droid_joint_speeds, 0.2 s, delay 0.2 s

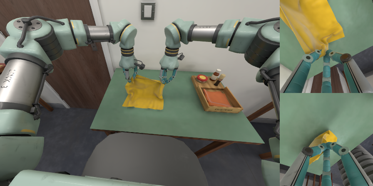R joints 111 17 -112 76 -94 101 13, 550 -95 155, -9 -1 -100, -98 -15 9, 0, tips 0 -6 147, 7 2 148, -9 6 148. L joints 109 22 -107 82 -101 101 -159, 548 108 151, -4 0 -100, -100 7 4, 0, tips 0 8 148, 7 -6 149, -5 -2 148. Torso joints 266. Base. Head 5 47. Camera 106 8 520, 67 6 -74, 9 -100 0

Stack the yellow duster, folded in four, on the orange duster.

[-0.01, -0.02, -0.01, -0.06, 0.02, 0.03, -0.06, 0.97, 0.000, 0.000, 0.000, 0.000, 0.000, 0.000, 0.000, 0.000, 0.000, -0.02, 0.00, 0.00, -0.03, 0.01, -0.01, 0.00, 0.95, 0.000, 0.000, 0.000, 0.000, 0.000, 0.000, 0.000, 0.000, 0.000, 0.000, 0.000, 0.000, 0.00, 0.00, 0.00]
